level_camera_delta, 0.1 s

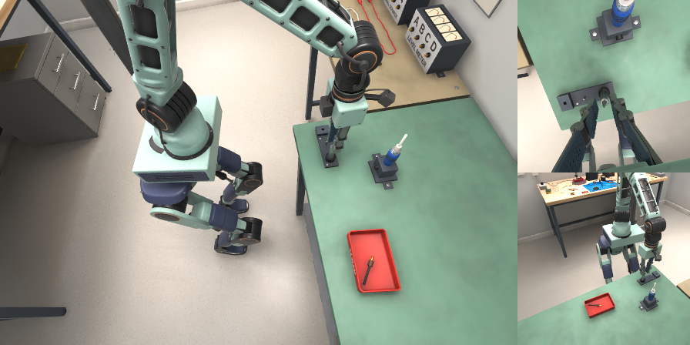R 139 599 393, 0 100 -1, 12 -1 -99, 25. Base. Camera 696, -9 88 46, 99 11 0

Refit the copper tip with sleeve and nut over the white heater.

R500500500500500500476 B500500500
